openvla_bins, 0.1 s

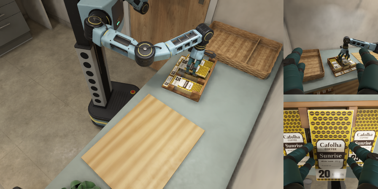R 293 -158 1101, -1 62 79, -50 68 -54, 70, tips 19 -43 131, 19 44 131, -19 43 131, -19 -43 131. L 159 -707 1136, 59 67 -44, -80 44 -41, 112, tips 19 66 131, 19 -66 131, -19 -66 131, -19 66 131. Base. Camera 1687, 0 -62 -79

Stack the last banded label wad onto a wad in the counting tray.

128 128 128 128 128 128 126 128 128 128 128 128 128 128 128 128 128 128 128 128 128 128 128 128 128 255 128 128 128 128 128 128 128 128 128 128 128 128 128 128 128
